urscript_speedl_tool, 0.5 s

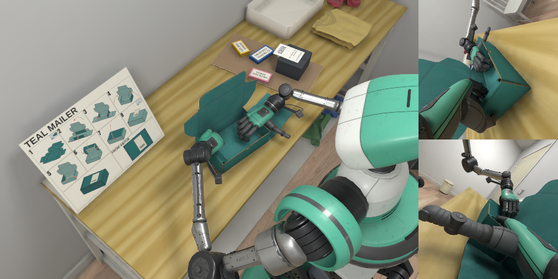R 174 1158 839, -33 89 -31, -69 -45 -57, 67, tips 122 1 31, 23 80 105, 5 84 111, -13 79 106, -32 69 91. L 11 1109 761, -26 87 42, -75 10 -66, 35, tips 15 -24 124, 20 -75 125, 4 -73 125, -12 -71 122, -27 -73 109. Base. Camera 1149, 1 81 59, 100 -1 0

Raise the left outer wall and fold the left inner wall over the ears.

speedl(in_tool([0.000, 0.000, 0.000, 0.00, 0.00, 0.00]), a=5) # right
rq_move(79) # right
set_thumb([0.000, 0.000, 0.000]) # right
set_index([0.000, 0.000, 0.000]) # right
set_middle([0.000, 0.000, 0.000]) # right
set_ring([0.000, 0.000, 0.000]) # right
set_little([0.000, 0.000, 0.000]) # right
speedl(in_tool([0.001, 0.016, 0.020, -0.10, -0.23, 0.05]), a=5) # left
rq_move(203) # left
set_thumb([0.001, -0.015, -0.005]) # left
set_index([0.002, 0.011, -0.001]) # left
set_middle([0.000, 0.009, -0.002]) # left
set_ring([0.000, 0.007, 0.000]) # left
set_little([0.000, 0.008, 0.000]) # left
set_base([0.000, 0.000, 0.000])
